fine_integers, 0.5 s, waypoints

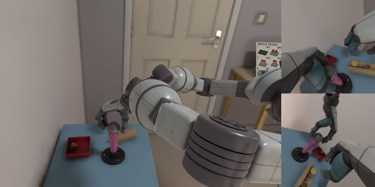R 757 -230 167, 38 0 -92, 75 58 31, 31, tips 21 33 153, 33 84 154, 9 84 154. L 796 -77 174, 0 0 -100, -96 28 0, 68, tips 21 -13 153, 30 -101 154, 6 -101 155. Camera 648 692 781, 4 -87 -48, -99 -9 6
75680,-23015,16650,12753,24768,2579,3059,2082,3269,15334,3344,8350,15414,943,8386,15449,79590,-7711,17450,18893,-25092,74,6752,2088,-1316,15299,3001,-10082,15421,588,-10135,15450

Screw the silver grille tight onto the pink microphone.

75663,-23051,16668,12752,24765,2576,3063,2097,3269,15339,3340,8345,15415,948,8402,15456,79343,-7244,23138,18747,-25386,266,8366,2127,-598,15301,3002,-11002,15421,565,-11034,15450
